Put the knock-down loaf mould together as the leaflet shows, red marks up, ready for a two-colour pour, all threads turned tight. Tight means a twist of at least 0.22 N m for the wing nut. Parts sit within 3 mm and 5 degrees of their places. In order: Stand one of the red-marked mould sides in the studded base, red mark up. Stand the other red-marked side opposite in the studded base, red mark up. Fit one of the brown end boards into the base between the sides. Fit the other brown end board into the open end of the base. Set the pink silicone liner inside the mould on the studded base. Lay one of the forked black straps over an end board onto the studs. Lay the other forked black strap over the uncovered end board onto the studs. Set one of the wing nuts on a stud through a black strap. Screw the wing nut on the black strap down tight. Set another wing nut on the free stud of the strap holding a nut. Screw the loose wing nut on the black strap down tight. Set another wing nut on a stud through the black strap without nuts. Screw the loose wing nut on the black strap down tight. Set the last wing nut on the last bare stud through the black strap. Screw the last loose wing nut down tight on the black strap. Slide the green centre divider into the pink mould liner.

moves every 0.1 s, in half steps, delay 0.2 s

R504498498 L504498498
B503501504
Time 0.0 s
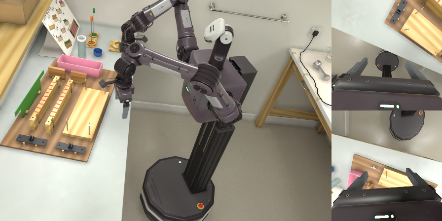C544 R489757598500600500534500406110e548673645 L492740495500600500466500594110e566668473

B510504515
B519507529
L498504490 B528511542
B535514552
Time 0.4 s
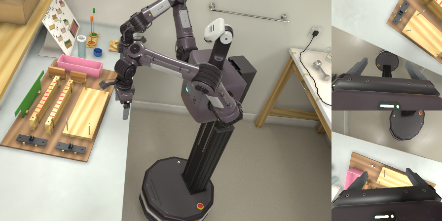C544 R487756593500600499537499407110e545673643 L492739491500600499463500593110e566668471

B540516561
B543518566
B545519568
B544518566
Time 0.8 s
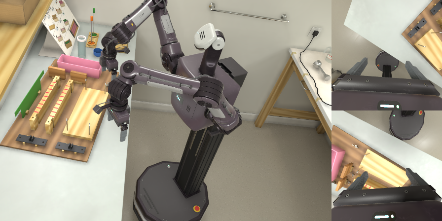C544 R467757558501600500553500415110e519672621 L490740458501600500447500585110e568668455

B540517562
B535515555
B529512545
B522509533
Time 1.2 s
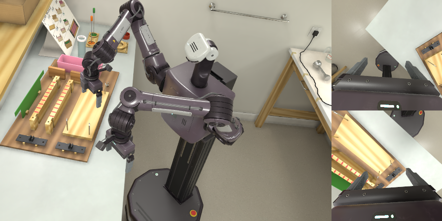C544 R455757516500600500568500427110e492673587 L497740422500600500431500573110e574668434

B513505520
hold
hold
hold
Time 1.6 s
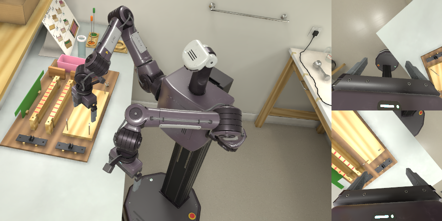C544 R452756496500600500575500434110e481673567 L503740407500600501425500566110e579668423

hold
hold
hold
hold
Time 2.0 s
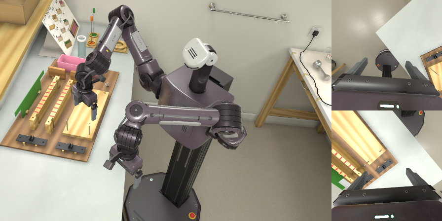C544 R452756498500600500575500433110e481673567 L502740409500600500425500567110e579668424

hold
hold
hold
R488510518500494500460
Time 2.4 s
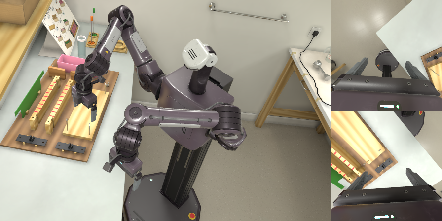C544 R452756497500600500575500433110e481673567 L502740408500600500425500567110e579668424

R471524539500488500460
R455536562500482500460
R446544579500476500500
R443548587501474502460
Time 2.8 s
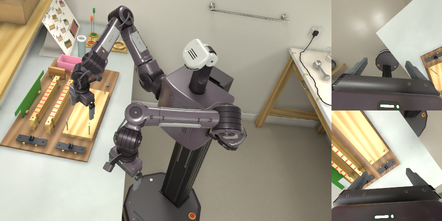C544 R446762505501600500580499440098e480676572 L502740408500600500425500567110e578668424

R441550588501474502460e504514523
R438550587501472502466e501510513
R439548589501472502500e497510508
R439550589501474502500e491512504
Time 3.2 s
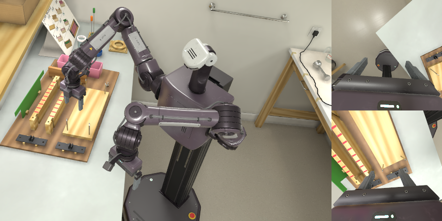C544 R434772522501600499589499455070e481680577 L502740408500600500425500567110e579668424

R437550590501474502500e484512498
R438550587501474502500e477516493
R444546580501476502500e474518492
R458536563501480502500
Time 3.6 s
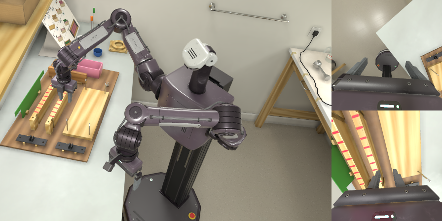C544 R419784542501600500597499475036e480682578 L502740408500600500425500567110e579668423

R471526544501486502500
R486516522
R498508505
hold
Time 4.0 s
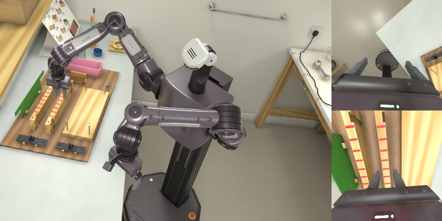C544 R410792554501600500599499488036e475686577 L502740408500600500425500567110e579668423

R504500500
hold
hold
hold
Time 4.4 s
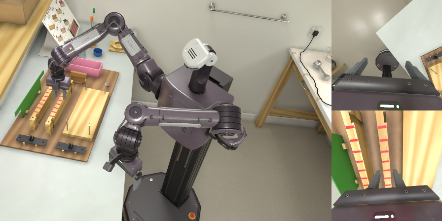C544 R410793554500600500599500488036e474687577 L502740408500600500425500567110e579668423

hold
R504496500
R506494499
hold
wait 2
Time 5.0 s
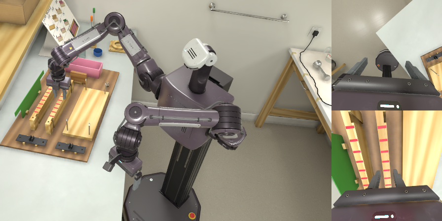C544 R410792554500600500599500488036e475687577 L502740408500600500425500567110e579668423

R504512498
R503524497499498503500
R504532498
R504534500
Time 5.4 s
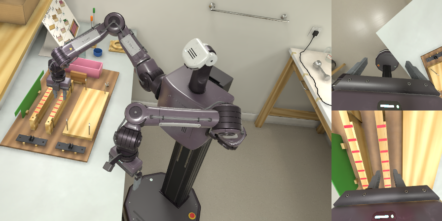C544 R410795554500600500599500489036e474688578 L502740408500600500425500567110e579668423

R504532500
R503524501
R503514501
hold
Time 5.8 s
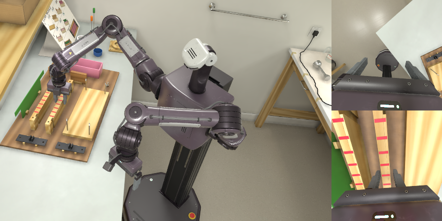C544 R410803554500600499599500489036e472692578 L502740408500600500425500567110e579668423

hold
hold
R504496500500500500464
hold
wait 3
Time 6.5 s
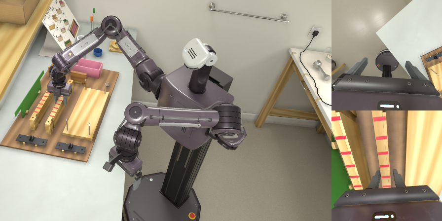C544 R411803554500600500599500489036e471692578 L502740408500600500425500567110e579668423

hold
hold
hold
R509484500
R515460500
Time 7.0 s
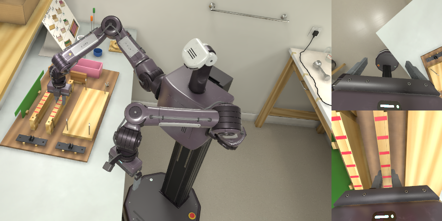C544 R410803554499600500599501489024e472692578 L502740408500600500425500567110e579668423

R527432501
R543412503
R554404504e561442504
R561404504e565448504
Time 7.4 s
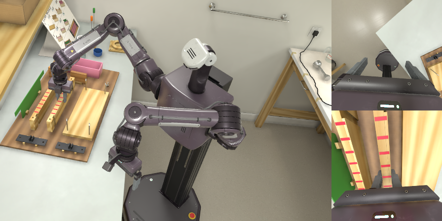C544 R413796554500600500599500489024e476687579 L502740408500600500425500567110e579668423

R560414502e561472519
R556430503e551498532
R545458504e533510529
R529494502
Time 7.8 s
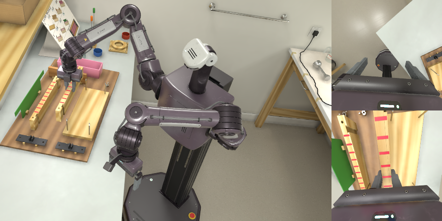C544 R425776554499600500599501489024e492677583 L502740408500600500425500567110e579668423

R516512502
R508512499
R504504498
hold
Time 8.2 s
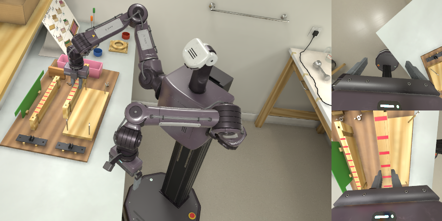C544 R432772555500600500599500489024e497678588 L502740408500600500425500567110e578668423

hold
hold
hold
R503500501
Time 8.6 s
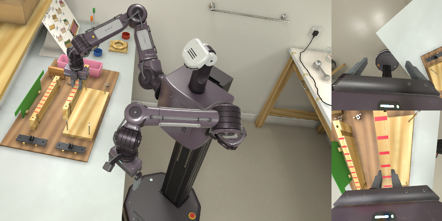C544 R432773555500600500599500489024e497679588 L502740408500600500425500567110e579668423

R502504499
R504506498
R504508500
R503508501499500498500
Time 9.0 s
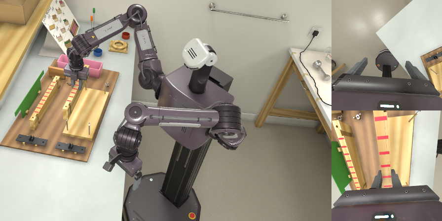C544 R432774555500600500599500489024e497679588 L502740408500600500425500567110e579668423

R502506499
R502506499
R504506500
R504502500
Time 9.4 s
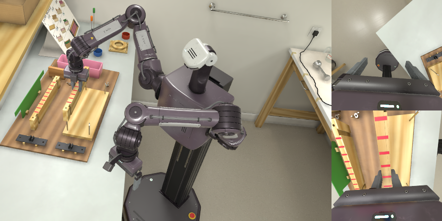C544 R432777555501600499599499489024e495680588 L502740408500600500425500567110e579668423

hold
hold
R504518500
R503540501
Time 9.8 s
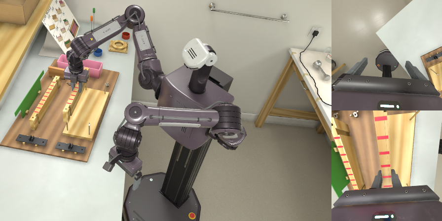C544 R432778555501600499599499489024e495681588 L502740408500600500425500567110e579668423

R503554501
R503558501
R504550500
R504540500
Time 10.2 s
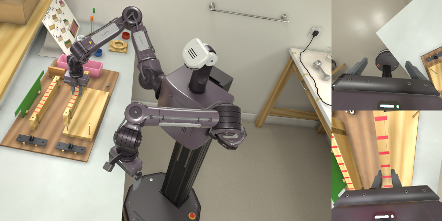C544 R432786555501600499599499489024e492684589 L502740408500600500425500567110e579668423

R504526500
R504516500
R503506501
hold
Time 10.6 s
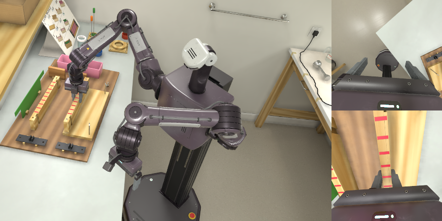C544 R432797555501600499599499489024e487688589 L502740408500600500425500567110e579668423

hold
R504498498501500502512
hold
R504498498500500500500
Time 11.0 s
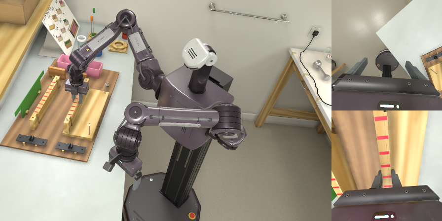C544 R432798555500600500599500489024e487688589 L502740408500600500425500567110e579668423

hold
R503498501
hold
R503494501
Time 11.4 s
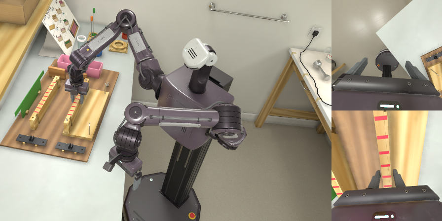C544 R432798555500600500599500489036e487688589 L502740408500600500425500567110e579668423

R503474501
R502452499
R494438501
R479438503
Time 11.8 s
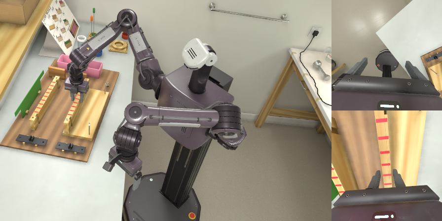C544 R432793555500600500599500489036e489686589 L502740408500600500425500567110e579668423

R450464505
R422494506
R402514507e425528459
R396518507
